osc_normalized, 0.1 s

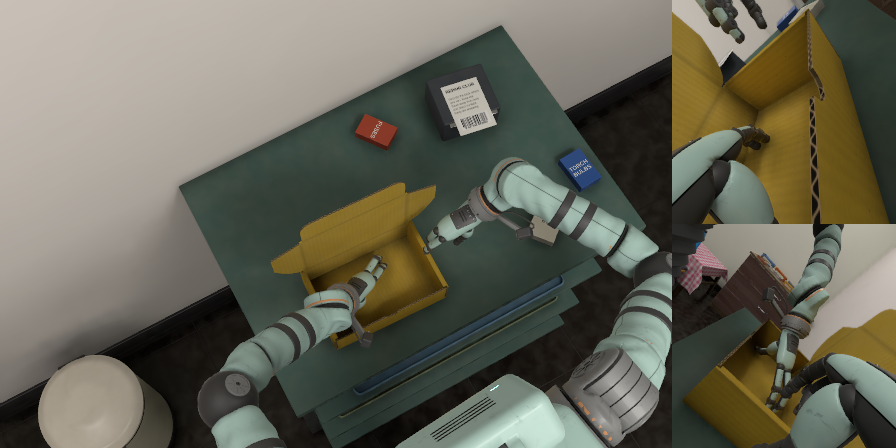R 443 -253 877, 5 22 -97, 22 95 23, 33, tips 12 9 104, 13 72 106, 5 37 65. L 472 -92 776, 0 -1 -100, -43 90 -1, 81, tips 13 32 88, 18 -111 89, 3 -114 88. Base. Camera 37 166 2469, 33 -16 -93, -56 -82 -5

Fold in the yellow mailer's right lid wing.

[-0.015, -0.063, 0.031, -0.038, 0.006, -0.062, 0.20, 0.000, 0.000, 0.000, 0.000, 0.000, 0.000, 0.000, 0.000, 0.000, 0.000, 0.000, 0.000, 0.000, 0.000, 0.000, -1.00, 0.000, 0.000, 0.000, 0.000, 0.000, 0.000, 0.000, 0.007, 0.006, 0.000, 0.000, 0.000]
